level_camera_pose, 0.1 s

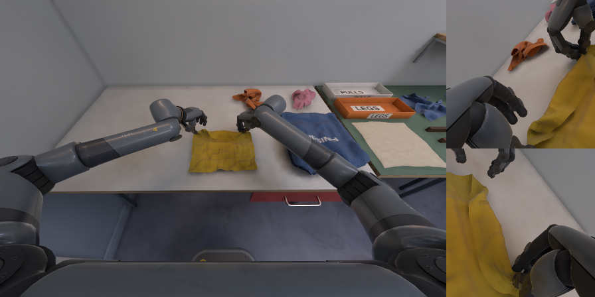R 99 526 523, 0 100 1, -61 -1 79, 0, tips 17 46 120, 24 58 125, 6 58 124, -13 52 121. L -110 488 512, 9 98 16, -50 18 -85, 40, tips 17 -18 123, 26 -75 125, 6 -75 124, -15 -76 121. Base. Head 0 52. Camera 1358, 0 78 62, 100 0 0
R525631381500600501439499579000t500500500i500500500m500500500r500500500 L472622378509598516450518415040t500500500i500500500m500500500r500500500 B500500500 E500500

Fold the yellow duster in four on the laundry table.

Rt505527484i498478490m500489495 L471624377512596524458527414041 E501500
